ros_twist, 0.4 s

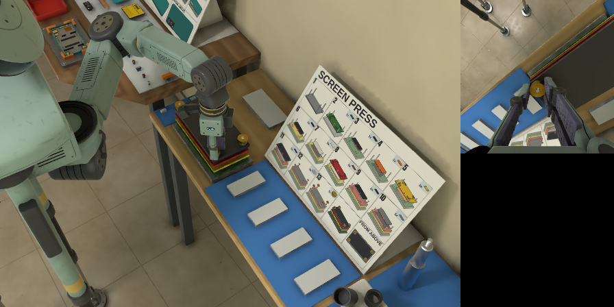R 545 -52 106, 0 0 -100, 62 79 0, 25. Camera 154 -799 1099, 32 55 -77, 86 -51 -1

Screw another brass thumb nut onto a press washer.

twist: {linear: {x: -0.001, y: 0.000, z: 0.000}, angular: {x: 0.00, y: 0.00, z: 1.04}}
gripper: {position: 0.037}
